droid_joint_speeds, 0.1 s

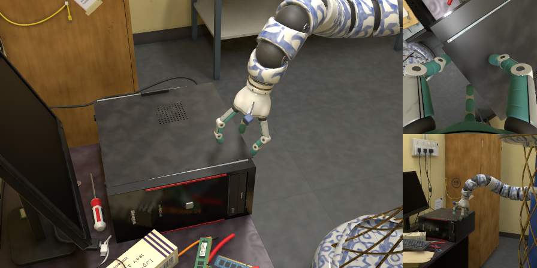R joints -81 9 31 24 55 -36 97, 484 381 181, 19 19 -96, 95 -27 13, 81, tips 0 -48 147, 41 24 147, -42 25 146. Torso joints 640. Camera 133 1188 938, 38 -66 -65, -87 -49 0

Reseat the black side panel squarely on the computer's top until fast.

[-0.03, 0.01, -0.01, -0.01, -0.03, 0.00, -0.02, 0.43, 0.000, 0.000, 0.000, 0.000, 0.000, 0.000, 0.000, 0.000, 0.000, 0.000]
